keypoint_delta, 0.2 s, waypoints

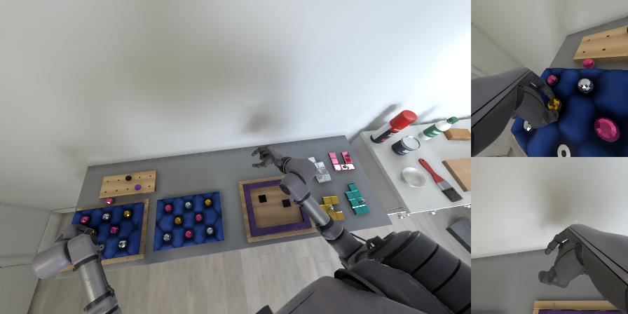R 87 650 315, -74 67 1, 11 11 99, 22, tips 15 21 125, 23 72 126, 5 43 74, -11 40 66, -27 38 59. L -610 747 20, -2 100 2, 86 2 -52, 11, tips 15 -29 124, 22 -66 126, 5 -44 64, -12 -41 57, -27 -39 52. Base. Camera 802, 0 89 45, 100 0 0

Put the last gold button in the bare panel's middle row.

R499501500501499504500499495t500500500i500500500m500500499r500500499l500500500 L500499500490500506510501494t501498500i500503499m500500501r500500501l500499500 B500499500
